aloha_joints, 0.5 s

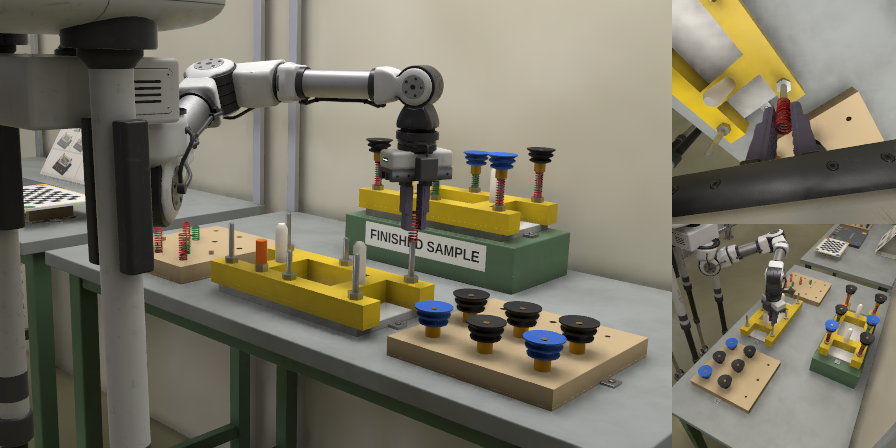R joints -40 108 83 108 71 91 44, 684 -130 125, 1 1 -100, 92 -39 1, 16. Torso joints 617. Base. Camera -397 -976 407, 71 67 -21, 69 -72 2
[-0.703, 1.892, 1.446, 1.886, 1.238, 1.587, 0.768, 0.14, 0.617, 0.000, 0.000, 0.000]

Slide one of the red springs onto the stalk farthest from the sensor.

[-0.700, 1.832, 1.532, 1.930, 1.322, 1.516, 0.746, 0.00, 0.617, 0.000, 0.000, 0.000]
